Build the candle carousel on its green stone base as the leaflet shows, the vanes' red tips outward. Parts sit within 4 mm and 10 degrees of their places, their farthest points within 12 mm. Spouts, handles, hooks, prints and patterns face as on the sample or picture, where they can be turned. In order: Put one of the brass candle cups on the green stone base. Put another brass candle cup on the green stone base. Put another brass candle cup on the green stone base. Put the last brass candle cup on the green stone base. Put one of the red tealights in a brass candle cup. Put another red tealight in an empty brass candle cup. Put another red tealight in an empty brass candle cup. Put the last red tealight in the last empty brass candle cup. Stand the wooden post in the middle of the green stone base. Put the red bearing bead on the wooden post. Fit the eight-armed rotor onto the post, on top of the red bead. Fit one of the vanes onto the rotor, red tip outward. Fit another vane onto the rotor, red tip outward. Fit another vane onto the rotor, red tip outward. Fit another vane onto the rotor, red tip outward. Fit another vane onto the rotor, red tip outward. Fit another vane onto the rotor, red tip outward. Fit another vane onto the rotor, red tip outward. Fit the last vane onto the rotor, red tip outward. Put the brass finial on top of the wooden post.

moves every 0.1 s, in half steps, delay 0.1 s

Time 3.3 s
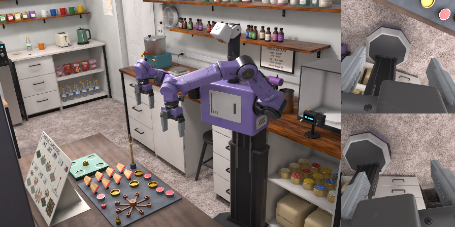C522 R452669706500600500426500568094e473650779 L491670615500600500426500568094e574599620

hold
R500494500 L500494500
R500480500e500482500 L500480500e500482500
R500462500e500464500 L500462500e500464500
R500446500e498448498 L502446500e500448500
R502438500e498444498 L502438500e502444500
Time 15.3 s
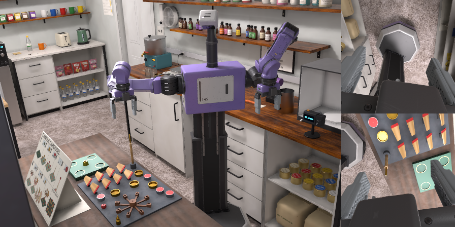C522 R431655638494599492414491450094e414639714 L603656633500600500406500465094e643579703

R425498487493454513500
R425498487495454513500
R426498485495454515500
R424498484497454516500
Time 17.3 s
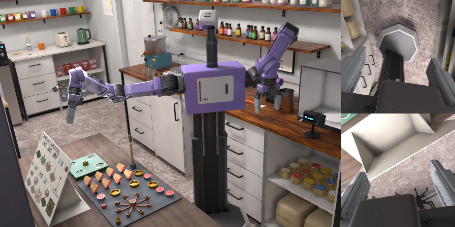C522 R366653626475590465540477411094e415647707 L603656633500600500406500465094e643579703

R424496484503458527500
R424496484503462525500
R426496485501468523500
R435496489501478516500
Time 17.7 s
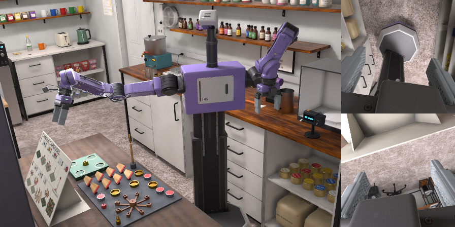C522 R355653624472588461560484422094e415645705 L603656633500600500406500465094e643579703

R451496492500488510500
R471496494
hold
hold
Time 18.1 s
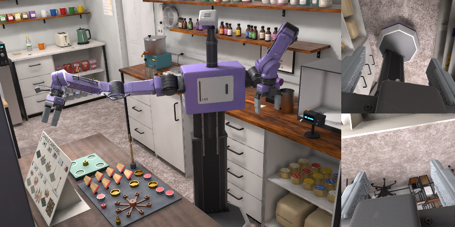C522 R345653622470586458568489428094e415640700 L603656633500600500406500465094e643579703

hold
hold
R515510499500500500464
R533522497500502498500
R560538496502508492500
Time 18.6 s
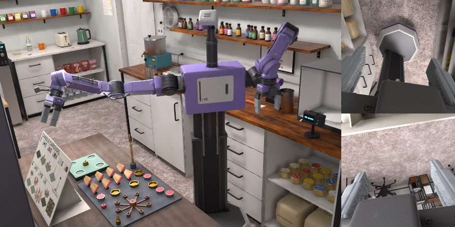C522 R346653622469586458568489428068e415642701 L603656633500600500406500465094e643579703

R585552493502514488500
R604564492504520482500
R614572493504526478500
R620574492505528476500
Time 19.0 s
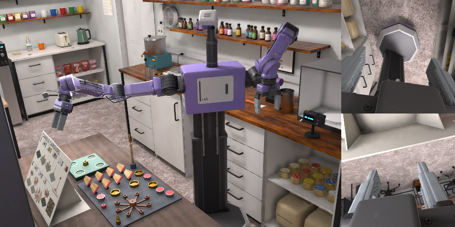C522 R360662621472588462561486422058e415649708 L603656633500600500406500465094e643579703

R622576492505530476500
R622576492507530477500
R622576492507530477500
R622576492506530479500
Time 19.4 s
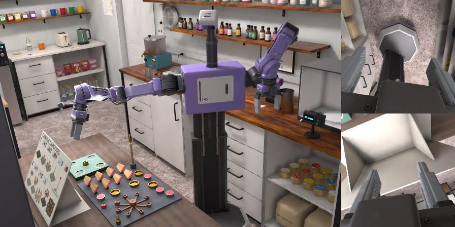C522 R377673619476592468547482414058e415652712 L603656633500600500406500465094e643579703

R622576492506532479500
R622576492508532479500
R622576492508532479500
R622576494510532482500
